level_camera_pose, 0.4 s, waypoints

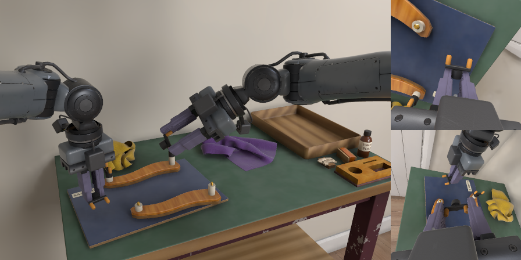R -46 303 632, -83 55 -7, -38 -49 79, 39. L -214 419 614, 0 100 1, -77 0 -64, 16. Base. Camera 480, 0 41 91, 100 0 0
R488576408417555493462451579039 L446605403500600501423500436016 B500500500

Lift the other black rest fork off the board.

R479587405449586496450474583029 L455594386500600500498500400010
